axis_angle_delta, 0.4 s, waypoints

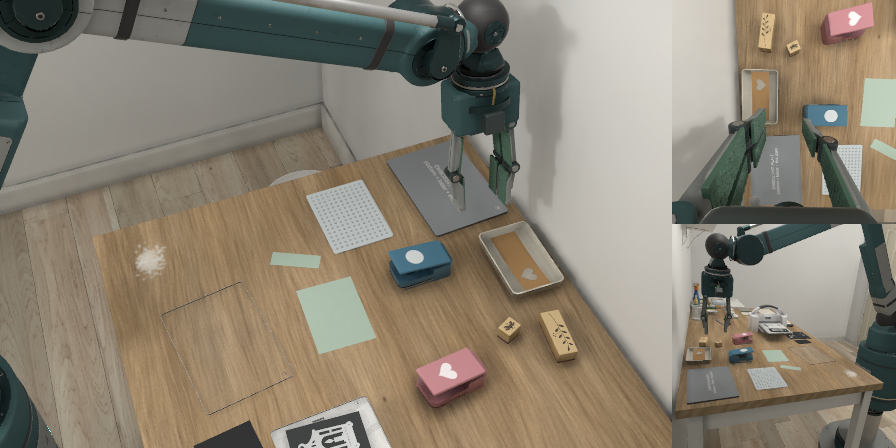R 956 -2 922, 0 -19 -98, -100 3 -1, 62. Camera 405 -849 1952, 22 63 -75, 93 -35 -3

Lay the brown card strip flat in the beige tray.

position: -0.2 0.2 0.2; rotation: -0.82 0.56 0.10 1.0
